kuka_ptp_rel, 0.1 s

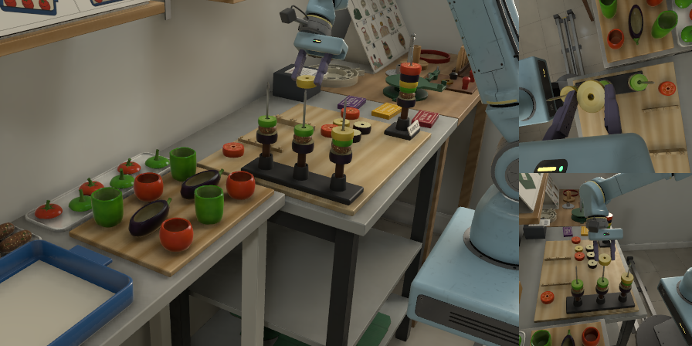R joints -5 22 -25 101 18 94 26, 523 -1 255, 2 61 -79, 100 -3 0, 40. Torso joints 465. Camera -20 1098 636, 45 -78 -45, -86 -51 2

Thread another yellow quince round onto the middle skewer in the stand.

PTP_REL {A1 0.03, A2 0.61, A3 0.06, A4 0.84, A5 0.97, A6 -1.23, A7 -0.54}
GRIP(39.4)
